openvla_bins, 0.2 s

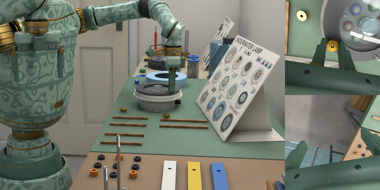R -288 -55 1192, -1 96 28, 91 -10 40, 110. L 107 -28 1566, 0 96 27, -2 -27 96, 23. Base. Camera 1319, 0 -96 -28

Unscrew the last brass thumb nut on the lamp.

128 128 128 128 128 128 255 128 128 128 129 40 103 27 128 128 128
